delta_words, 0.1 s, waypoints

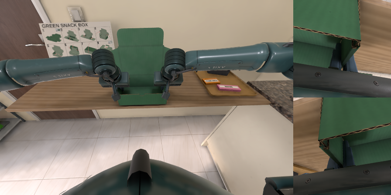R 86 313 410, 1 86 51, -100 1 -1, 6. L -125 311 400, 0 86 51, -100 1 -2, 6. Base. Camera 1261, 0 68 73, 100 0 0

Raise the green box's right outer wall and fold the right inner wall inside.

R left 2 up 1 away 1 cw 1 close 6 L right 2 down 2 near 1 tipaway 0 close 6 B548460500
